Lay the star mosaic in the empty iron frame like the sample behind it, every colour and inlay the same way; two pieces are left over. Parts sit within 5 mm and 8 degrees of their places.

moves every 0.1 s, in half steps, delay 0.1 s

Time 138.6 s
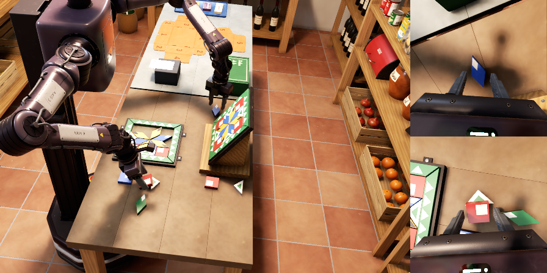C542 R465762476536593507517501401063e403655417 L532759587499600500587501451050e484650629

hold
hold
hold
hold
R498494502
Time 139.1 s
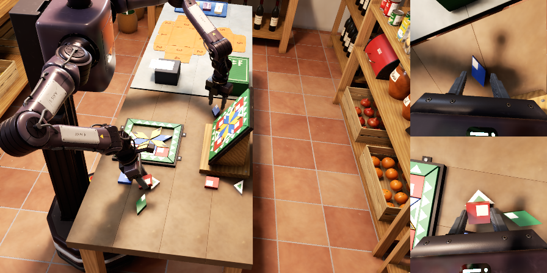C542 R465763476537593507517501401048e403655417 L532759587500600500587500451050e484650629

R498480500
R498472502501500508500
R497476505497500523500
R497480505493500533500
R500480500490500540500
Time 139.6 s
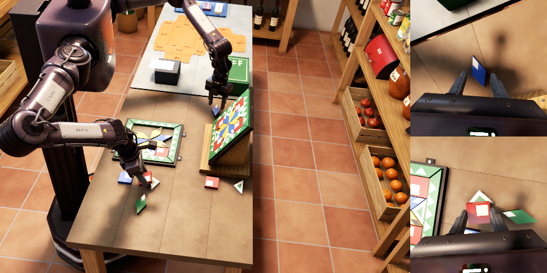C542 R465758477527596507517502401048e410657417 L531759588500600500587500451050e484650629

R500476498489500544500
R495480509491502534500
R490490528494504515500
R483498561497506505500e581522524
R476500595500508500500e606528542
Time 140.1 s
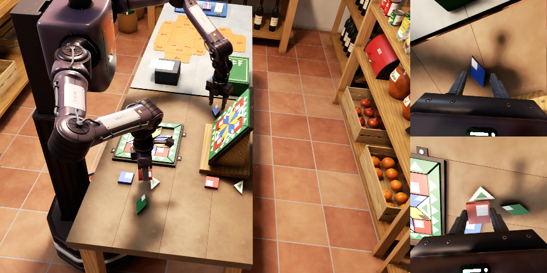C542 R464754481500600500514500401048e435660420 L532759588500600500587500451050e483650629

R473502615500510500500e631530561
R476500619500512500500e646514591
R474498619500512500500e649490614
R472498618500512500500e632486635
R469498616500512500500e613476653
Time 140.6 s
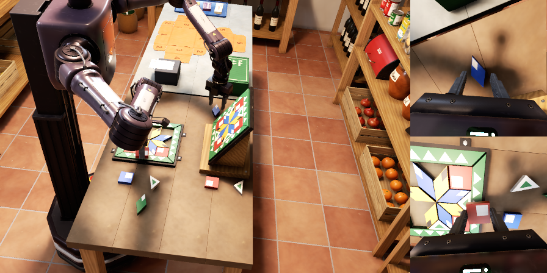C542 R458755511500600500505500400048e473662448 L532759588499600500587501451050e484650629

R471498616502512500500e583474659
R471500616502512500500e559472659
R471504614500512500500e535494648
R476512591500510500500e515514609
R483516559
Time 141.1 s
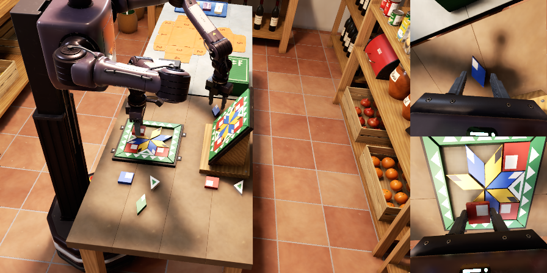C542 R451756542500600499493499400048e487659489 L532759588500600500587500451050e483650629

R492510530502502502500
R497504509
hold
hold
hold
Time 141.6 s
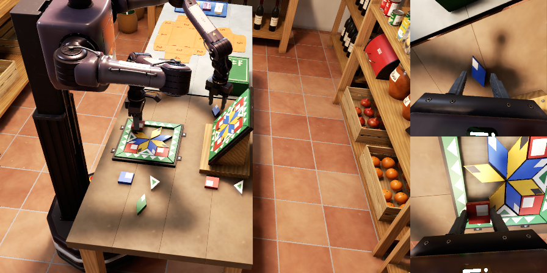C542 R449758548500600500491500400048e487661492 L532759588500600500587500451050e483650629

hold
R497498496
R497500494
hold
hold
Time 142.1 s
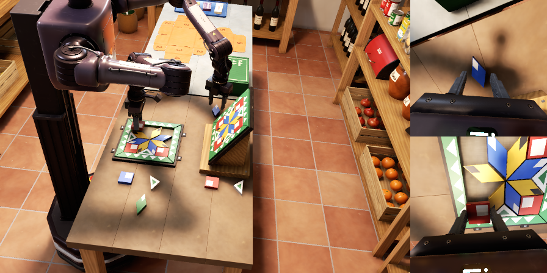C542 R449758548500600500491500400048e487661492 L532759588500600500587500451050e483650629

hold
R500502500500500498500
R500506500
R500510500
R500512500
R498512500
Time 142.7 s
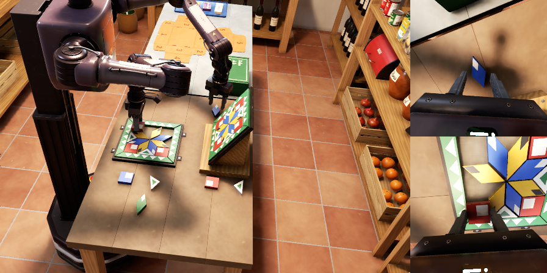C542 R450760548500600500491500400048e487663492 L532759588500600500587500451050e483650629

R496510501500500500510
R496504501500500500507
hold
hold
hold
